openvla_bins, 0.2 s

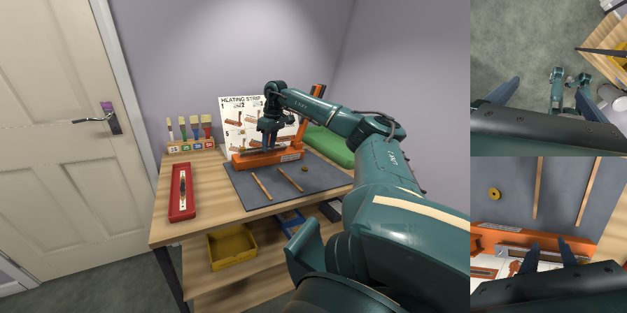R 133 -38 625, -1 87 49, -75 32 -57, 36. L -394 178 20, 0 87 49, 74 -33 58, 110. Base. Head -42 29. Camera 384, 0 -87 -49

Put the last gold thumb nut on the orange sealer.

152 134 127 128 53 84 91 128 128 128 128 128 128 255 128 128 128 128 128
